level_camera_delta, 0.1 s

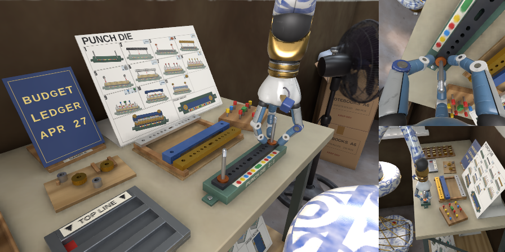R 192 280 503, -1 100 1, -77 -1 64, 27, tips 0 -24 147, 18 10 147, -18 10 146. Base. Camera 1126, -1 44 90, 100 2 0

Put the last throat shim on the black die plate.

R500491500500500500549t500477500i522513500m477514500 B500500500
